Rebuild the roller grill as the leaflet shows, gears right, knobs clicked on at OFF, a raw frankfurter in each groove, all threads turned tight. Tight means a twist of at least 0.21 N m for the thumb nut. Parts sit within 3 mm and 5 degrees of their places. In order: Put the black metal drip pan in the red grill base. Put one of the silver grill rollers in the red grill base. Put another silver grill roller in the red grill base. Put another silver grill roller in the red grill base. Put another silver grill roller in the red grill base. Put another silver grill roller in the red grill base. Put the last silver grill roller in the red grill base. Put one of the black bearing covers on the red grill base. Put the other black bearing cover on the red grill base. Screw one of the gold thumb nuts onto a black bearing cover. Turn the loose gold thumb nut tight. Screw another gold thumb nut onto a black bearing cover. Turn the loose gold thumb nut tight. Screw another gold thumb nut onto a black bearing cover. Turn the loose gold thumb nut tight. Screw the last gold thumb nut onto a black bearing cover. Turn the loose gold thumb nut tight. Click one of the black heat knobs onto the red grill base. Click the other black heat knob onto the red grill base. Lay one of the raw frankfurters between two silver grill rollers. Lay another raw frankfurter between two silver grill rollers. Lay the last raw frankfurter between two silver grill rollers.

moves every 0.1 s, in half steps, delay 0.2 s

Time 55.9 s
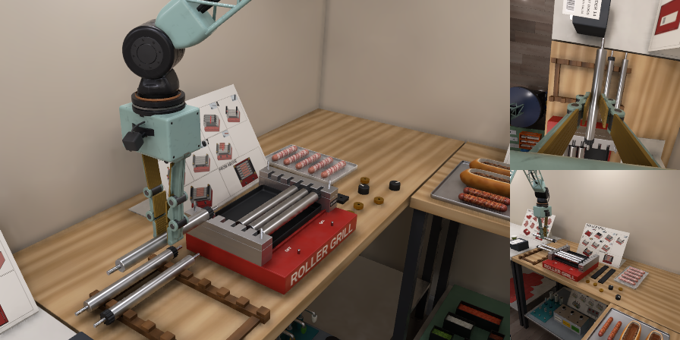C525 R462625454501600500419501559024e561476445

R569500612481500474500
R570500613482502473500
R570500613485502473500
R572500615484500472500
R572500615482500473500
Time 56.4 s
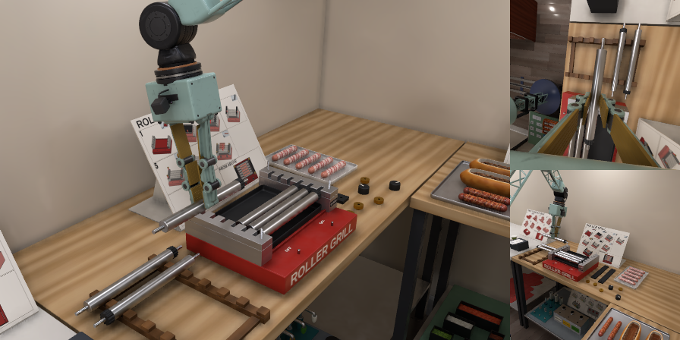C525 R477620478517597486421522557024e562480466

R570500613482500473500
R568506608484500475500
R563514599485500476500
R550532578487498479500
R537548555491498484500
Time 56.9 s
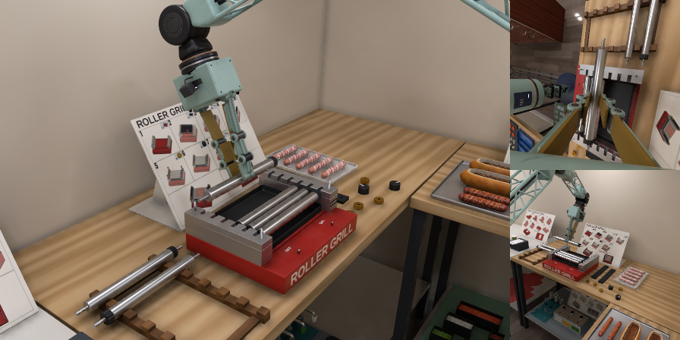C525 R495619507536589471429546553024e561494490

R519562528
R508564512
R503552503
R501534502
hold
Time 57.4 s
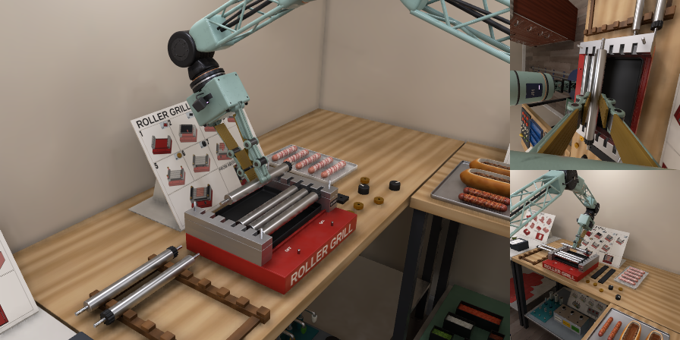C525 R505631522547580464436559548024e558511502

R500504500
R500498500
hold
hold
hold
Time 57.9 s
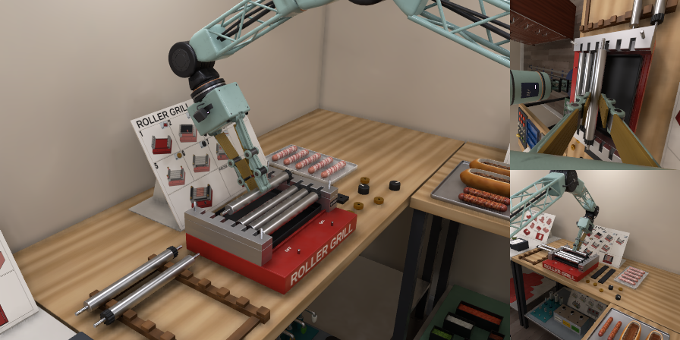C525 R505635522547581465435559548024e558513502

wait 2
R500504500
R499508498
R499516498
R499520498
R500524500
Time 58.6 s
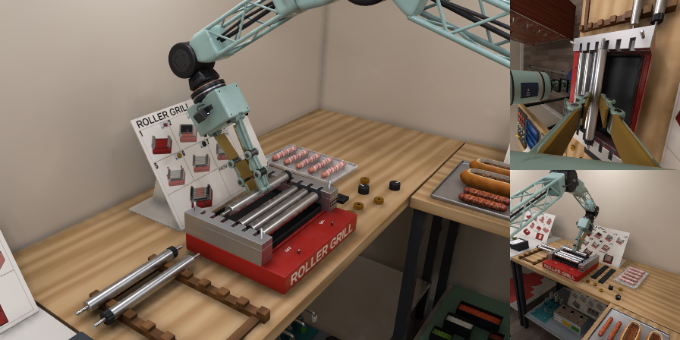C525 R505636522547581465435559548024e557513502

R500522500
R500518500
R500512500
R500506500
hold
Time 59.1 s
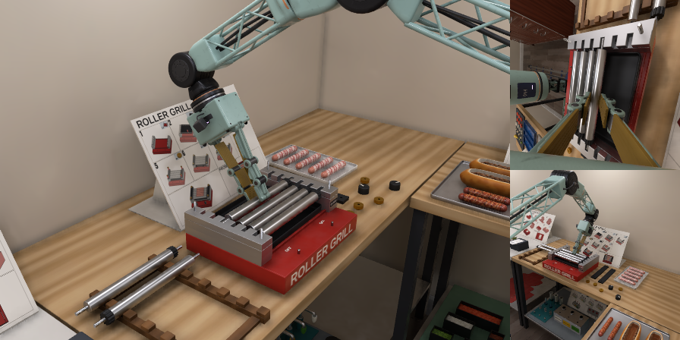C525 R505642522547581465435559548024e556517502

hold
hold
R500500500500500500510
R500500500500500500507
hold
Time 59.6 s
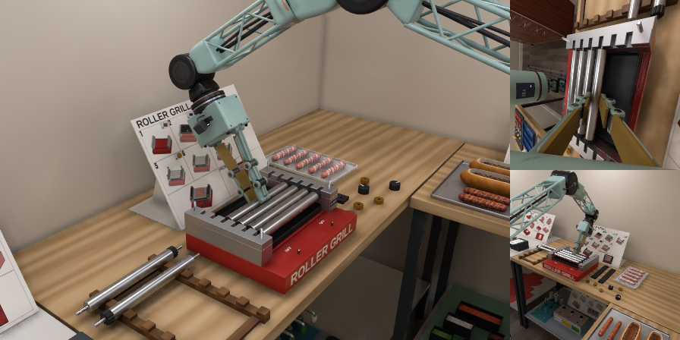C525 R505642522547581465435559548024e556517502

hold
hold
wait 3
R495492504
R489480509
R479462515
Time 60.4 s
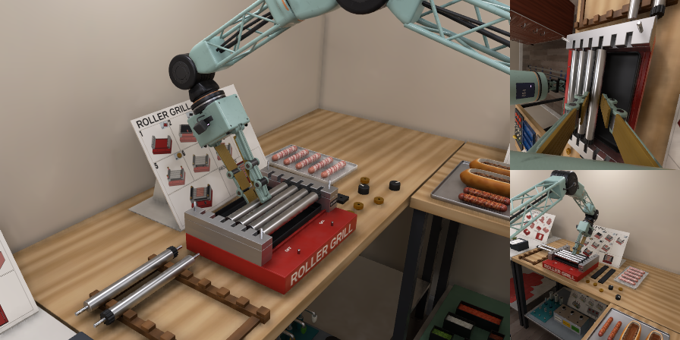C525 R505642522547581465435559548031e556517502

R470448523
R459432529
R454424529
R449432512501500502500
R449450486504500505500
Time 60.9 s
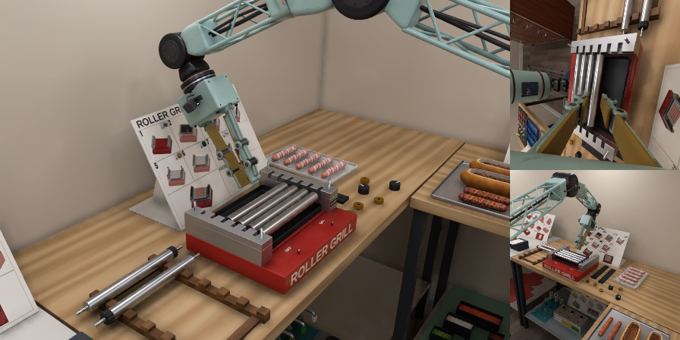C525 R498631526546581465435558549031e556519503

R446474452509500511500
R444492425513498515500
R443506402514498520500
R441512393517498523500
R442514389516500525500
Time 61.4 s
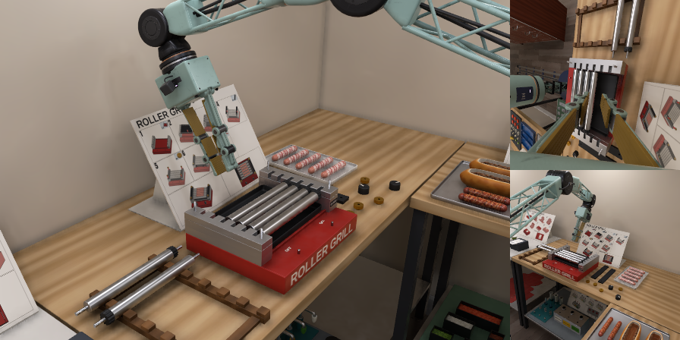C525 R483621518540587471430549552031e553517496

R441514387516500525503
R442514389516500525503
R441514387518500527503
R442512389516500528500
R442514392515500527500
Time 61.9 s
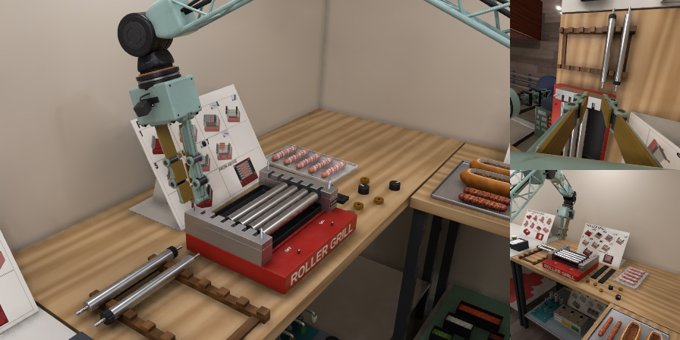C525 R469625492525595483423530556034e552499473

R446520399515500524500
R451528408514498522500
R463542429510498518500
R475554453506500513500
R486564475503500510500
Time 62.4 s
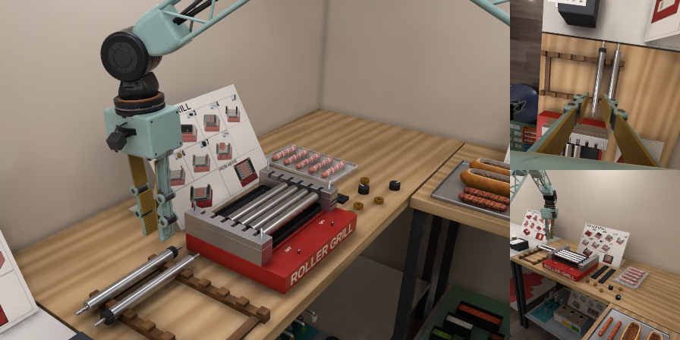C525 R454631463505600498419505558034e552490451

R494558490
R500544500
R500530503
R501514502
R500504500
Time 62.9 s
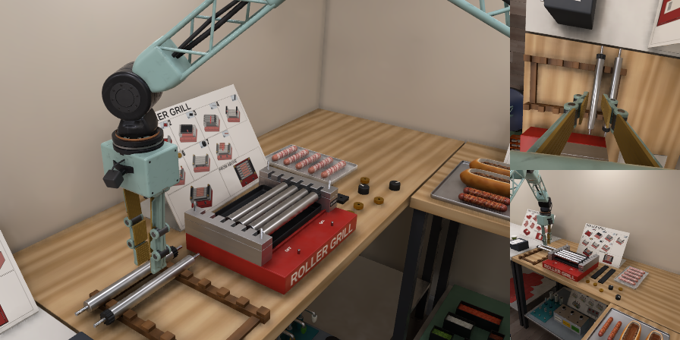C525 R452644458501600501419500558034e549494446

hold
hold
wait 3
R500508500
R498518501
R498532501
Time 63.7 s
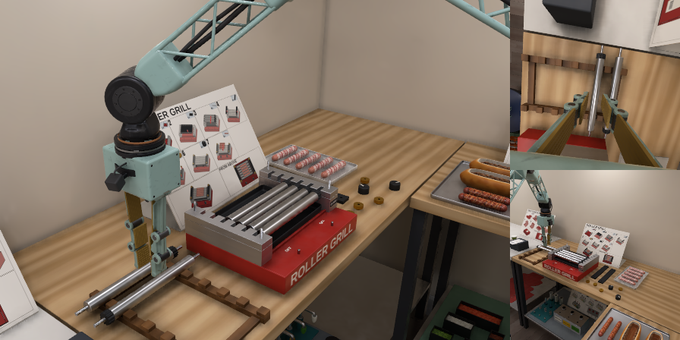C525 R452646458500600500419500558034e549495447

R498540501
R500544500
R500542500
R500530500
R500516500
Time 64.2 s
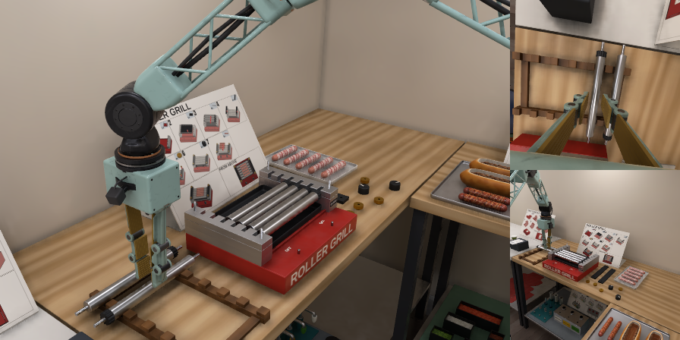C525 R451654458500600500419500558034e546500447

R500508500
hold
hold
R500500500500500500466
hold
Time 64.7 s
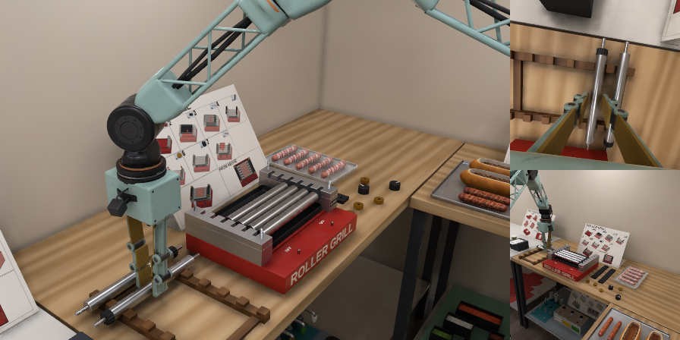C525 R451658458500600500419500558034e545502447

hold
hold
hold
hold
hold
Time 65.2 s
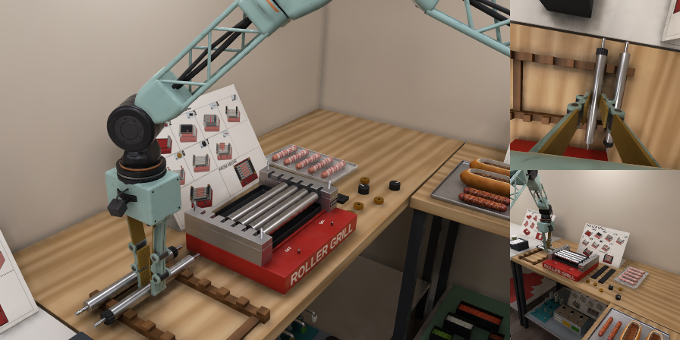C525 R451658458500600500419500558024e545503447

hold
R500488500
R500474500
R500448500
R500426500
R500402500
R500394500499502498500
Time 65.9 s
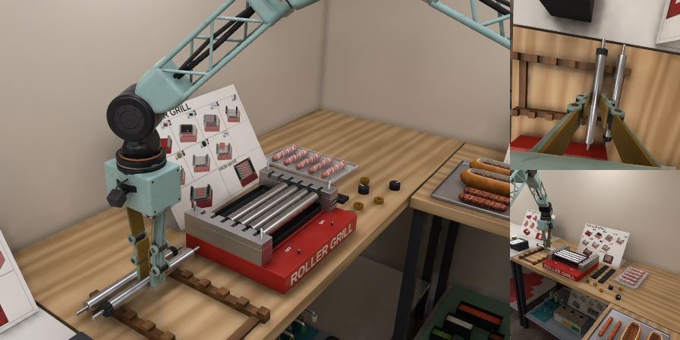C525 R451652458499600500419499558024e547499447

R503394503499506498500
R506404510500512500500
R515424524504528502500
R523446536507546505500
R530470548508560506500
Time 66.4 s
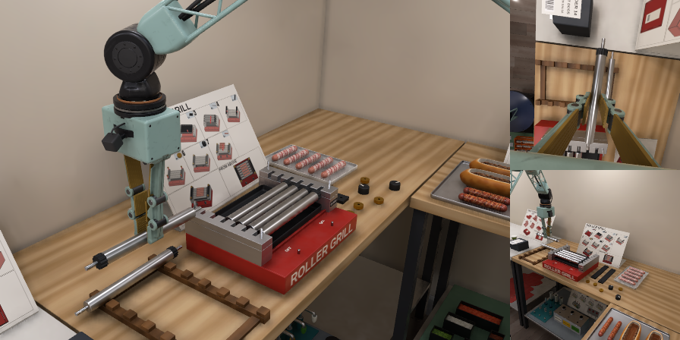C525 R452628459498600500421499562024e555485446

R537486553511568507500
R537496555514572504500
R538498554517572501500
R535496554517572501500
R538498554517572499500
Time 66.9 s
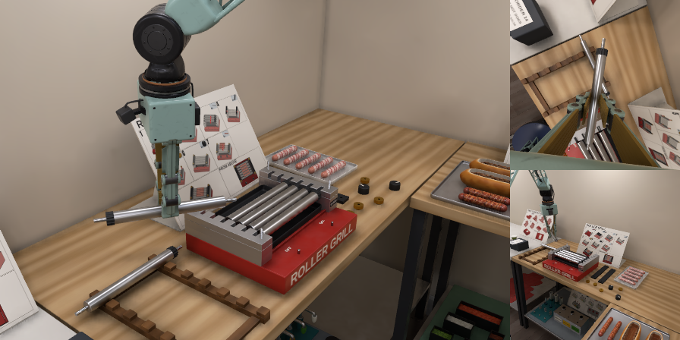C525 R461620473496599511471488595024e563474449

R538498557517574496500
R542500562518580493500
R544498565519584492500
R546498566518586490500
R544498565517586486500
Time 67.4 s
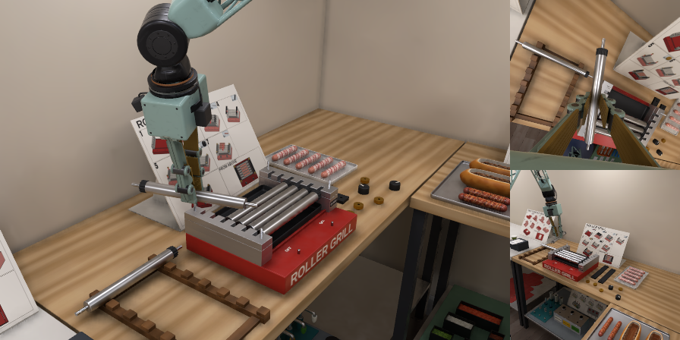C525 R472620488509597523537475589024e563475451

R544500567514586483500
R546500566510586481500
R546500566507586481500
R547500565504586480500
R547502565500588479500
